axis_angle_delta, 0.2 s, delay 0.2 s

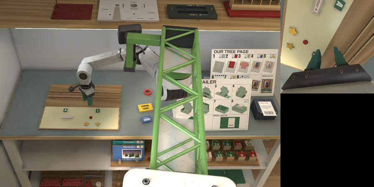R 617 468 862, 0 0 -100, 72 69 0, 43. Base. Camera -694 76 2225, 72 5 -69, 9 -100 3

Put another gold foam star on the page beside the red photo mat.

position: -11.6 -1.1 -0.4; rotation: 0.00 0.02 1.00 30.4
base: 0.0 0.0 0.0
